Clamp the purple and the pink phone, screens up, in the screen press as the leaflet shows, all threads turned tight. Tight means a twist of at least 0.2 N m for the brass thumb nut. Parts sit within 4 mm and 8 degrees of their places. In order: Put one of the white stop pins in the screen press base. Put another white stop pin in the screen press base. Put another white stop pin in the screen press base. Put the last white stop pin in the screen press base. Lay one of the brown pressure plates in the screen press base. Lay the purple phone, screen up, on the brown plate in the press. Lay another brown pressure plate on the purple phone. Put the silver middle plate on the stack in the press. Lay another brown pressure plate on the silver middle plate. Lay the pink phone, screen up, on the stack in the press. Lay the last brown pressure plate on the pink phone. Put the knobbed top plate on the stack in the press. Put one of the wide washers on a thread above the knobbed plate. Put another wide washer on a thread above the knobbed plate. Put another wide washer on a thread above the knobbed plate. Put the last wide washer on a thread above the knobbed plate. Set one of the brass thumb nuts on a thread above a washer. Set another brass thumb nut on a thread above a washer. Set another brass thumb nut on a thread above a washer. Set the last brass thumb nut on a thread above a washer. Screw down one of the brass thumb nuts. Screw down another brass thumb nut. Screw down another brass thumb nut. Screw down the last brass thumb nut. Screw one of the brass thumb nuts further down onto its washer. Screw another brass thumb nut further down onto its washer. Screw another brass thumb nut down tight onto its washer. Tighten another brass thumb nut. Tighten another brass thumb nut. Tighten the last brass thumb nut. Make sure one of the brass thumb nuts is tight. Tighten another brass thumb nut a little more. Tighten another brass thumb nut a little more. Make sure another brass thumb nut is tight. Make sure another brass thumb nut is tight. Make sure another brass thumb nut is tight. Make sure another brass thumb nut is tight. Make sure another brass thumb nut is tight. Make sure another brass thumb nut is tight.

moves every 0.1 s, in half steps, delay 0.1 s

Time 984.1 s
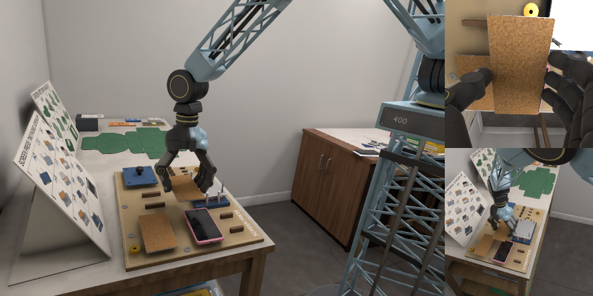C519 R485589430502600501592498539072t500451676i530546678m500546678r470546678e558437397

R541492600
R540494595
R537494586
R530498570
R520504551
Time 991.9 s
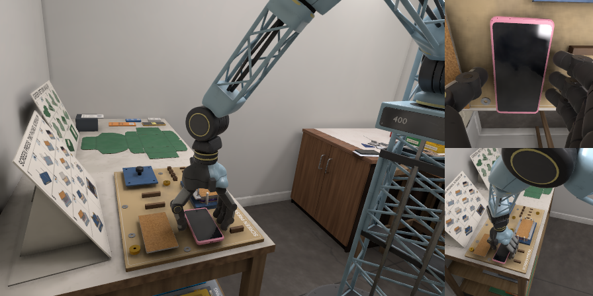C519 R498608408502600501593498537086t500444676i530553678m500554678r470553678e561445383

Rt500503500i500497500m500497500r500497500
Rt500507500i500493500m500493500r500493500
Rt500510500i500490500m500490500r500490500
Rt500512500i500489500m500488500r500489500
Rt500512500i500488500m500488500r500488500
Rt500501500i500500499m500500499r500500499
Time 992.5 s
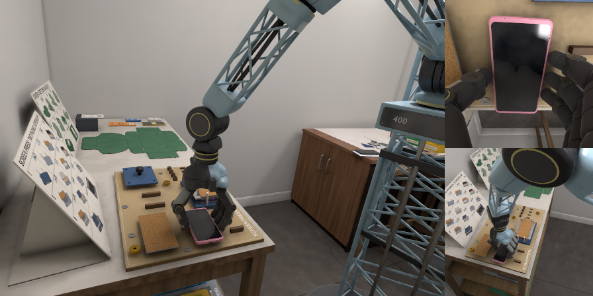C519 R498608408502600501593498537069t500451676i530544679m500544678r470544679e561445383

Rt500506499i500499499m500500499r500499499
Rt500510498i500498499m500498499r500498499
R500492500t500511499i500496500m500496500r500496500
R502474501t500511499i500494500m500494500r500494500
R500454506
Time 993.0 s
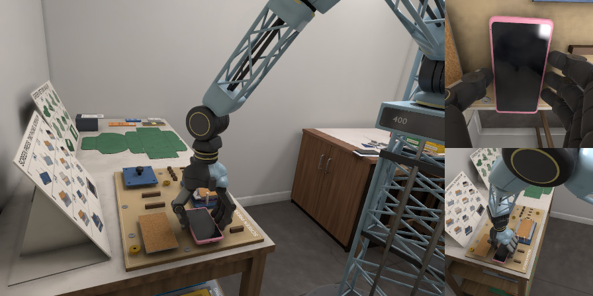C519 R498606408502600501593498537069t500453676i530546678m500546678r470546678e562444383

R501436514r500493499
R500434534i500494499
R497442556
R496456578
R496466597500498497500
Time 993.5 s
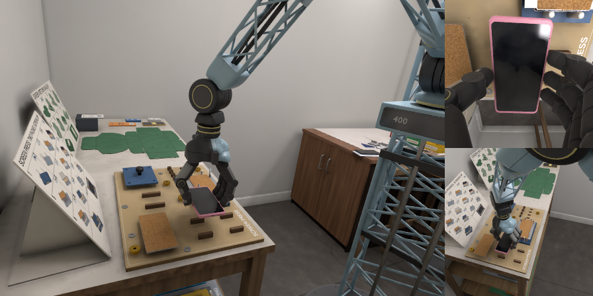C519 R498592416502600501593498537069t500452676i530545678m500545678r470545678e565434387

R497476611
R496484615500498500500
R497490611
R498490604500498500500
R498494588
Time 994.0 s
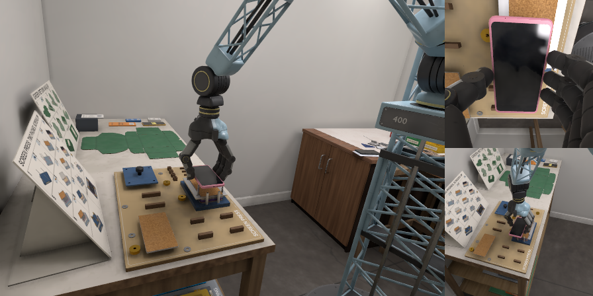C519 R497587448502600500592498539069t500452676i530545678m500545678r470545678e559430407

R498500567
R499510538
R500522516
R500524503
R500514500
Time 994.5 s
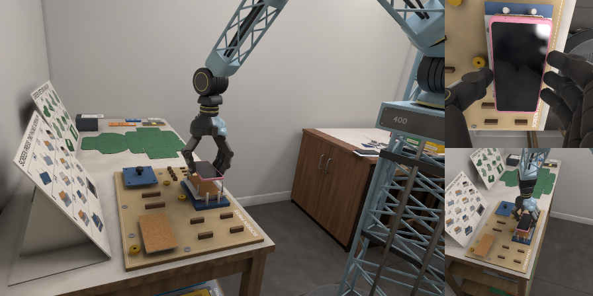C519 R496591458503600500592497539069t500452676i530545678m500545678r470545678e555433413

hold
hold
hold
R500500500
R500504500500498500500
R500506500
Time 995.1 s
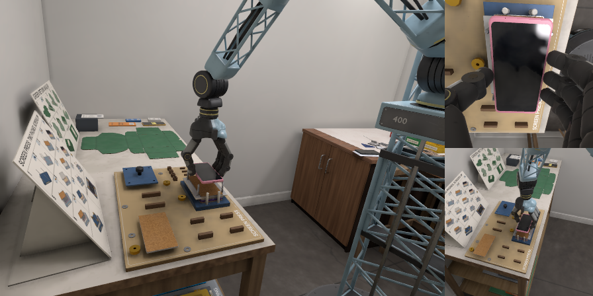C519 R496591458502600501592498539069t500452676i530545678m500545678r470545678e555433413

R500506500
R500508500
R500508500
R500506500
hold
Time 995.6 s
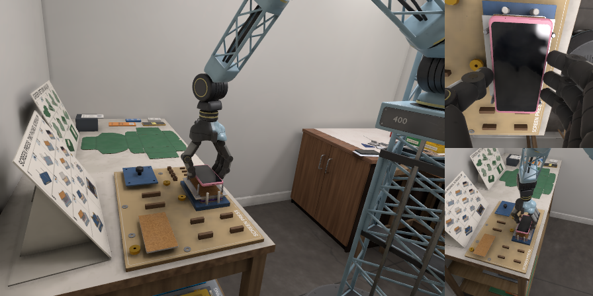C519 R496594458503600501592497540069t500452676i530545678m500545678r470545678e554435414

hold
hold
R500514500
R500528500
R500534500
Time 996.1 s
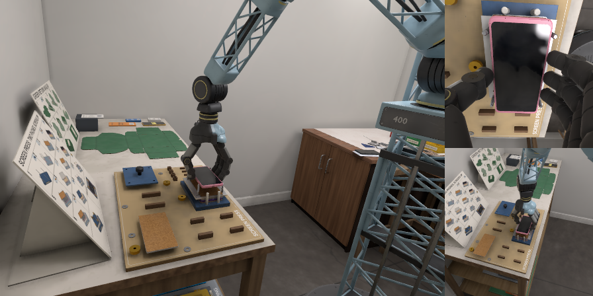C519 R496597458503600501592497540069t500452676i530545678m500545678r470545678e553437414

R500528497
R501516498
hold
hold
hold
R500500500t500505500i500497500m500497500r500497500
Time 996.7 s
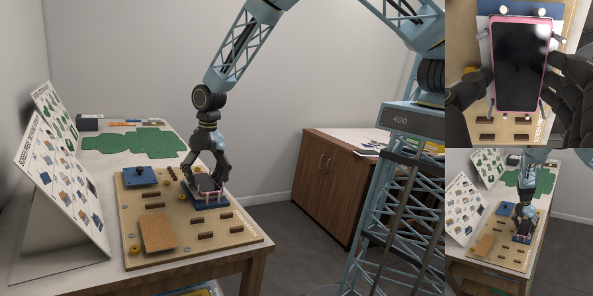C519 R496601458502600501592498540069t500452676i530545678m500545678r470545678e551440415

R500502500t500499500i500499500m500499500r500499500
Ri500501500m500501500r500501500
Ri500501500m500501500r500501500
Rt500500499i500502500m500502500r500502500
Rt500499500i500502500m500502500r500502500
Rt500495500i500505500m500505500r500505500
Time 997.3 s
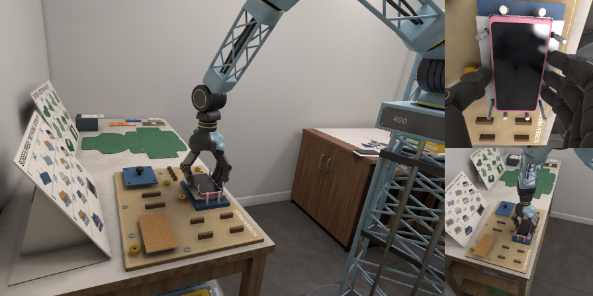C519 R496601458502600501592498540073t500450676i530547678m500547678r470547678e551440415

Rt500493500i500507500m500507500r500507500
Rt500495500
hold
R500498500i500501500m500501500r500501500
R500484500t500498500i500502500m500502500r500502500
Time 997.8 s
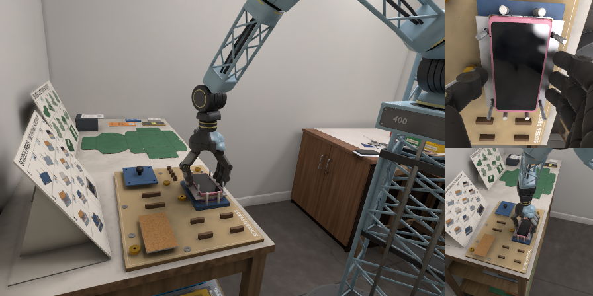C519 R496601458502600501592498540085t500445676i530553678m500553678r470553678e551440415

R501464498
R498452490
R491448477
R478460452
R466478429
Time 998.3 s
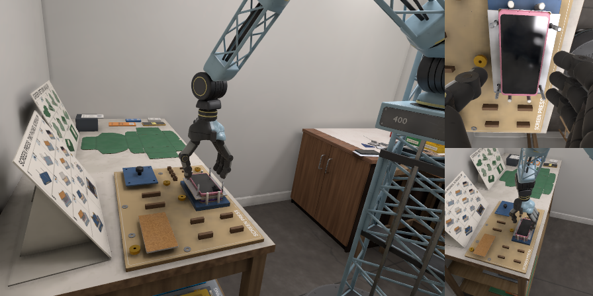C519 R495591454502600501592498540088t500443676i530554678m500554678r470554678e555434412

R457494408
R454500397
R452504396
R452510396
R454522397500502500500
